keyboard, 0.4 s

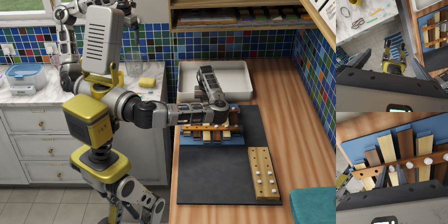R 131 1067 1438, 0 100 1, 100 0 -6, 24. L -228 705 1515, 0 100 0, 79 0 -62, 110. Base. Camera 1132, -3 60 80, 100 6 0

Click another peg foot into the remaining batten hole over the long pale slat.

R> d6 r21 s14 k1 x2
